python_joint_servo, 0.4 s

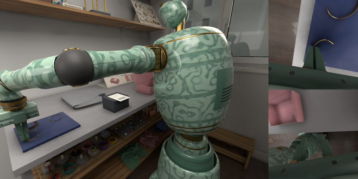R joints 128 101 -95 124 150 -109 48, 375 -382 188, 14 41 -90, 26 -89 -36, 30. L joints 102 108 -99 79 120 -92 10, 281 714 33, 1 2 -100, 19 -98 -2, 2. Torso joints 202. Base. Camera -297 627 338, 76 -58 -30, -61 -79 -2
right.servo_j([2.239, 1.763, -1.652, 2.166, 2.619, -1.895, 0.842])
right.gripper.move(0.030)
left.servo_j([1.782, 1.877, -1.734, 1.380, 2.095, -1.613, 0.176])
left.gripper.move(0.002)
torso.move(0.202)
base.move(0.000, 0.000, 0.000)

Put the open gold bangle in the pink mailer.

right.servo_j([2.239, 1.764, -1.653, 2.165, 2.618, -1.894, 0.841])
left.servo_j([1.764, 1.883, -1.631, 1.370, 2.157, -1.741, 0.215])
left.gripper.move(0.000)
